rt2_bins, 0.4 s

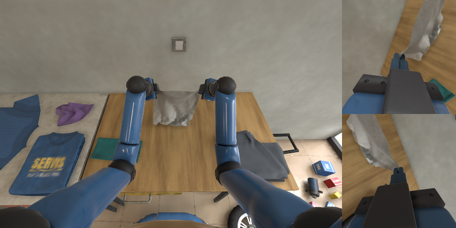R 687 -160 1104, 65 20 -74, 76 -23 61, 2. L 689 82 1105, 64 -20 -74, -77 -22 -60, 5. Base. Head 0 52. Camera 106 0 1656, 62 0 -79, 0 -100 0

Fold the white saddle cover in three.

0 97 129 91 128 128 128 254 98 128 91 128 128 128 251 128 128 128 128 128
